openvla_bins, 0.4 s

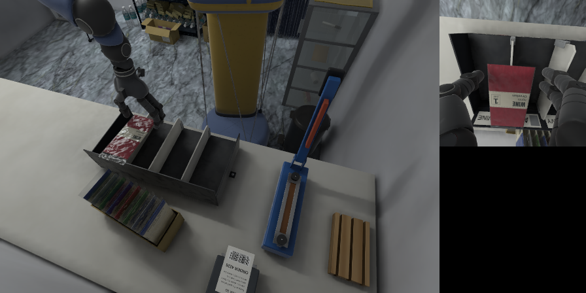R -286 -107 820, 0 63 78, 94 26 -21, 114, tips 0 -69 177, 15 67 178, -15 67 178. Base. Camera 756, -5 -54 -84

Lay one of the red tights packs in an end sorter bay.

126 131 134 128 129 129 192 128 128 128 128 128 128 128 128 128 128 128 128
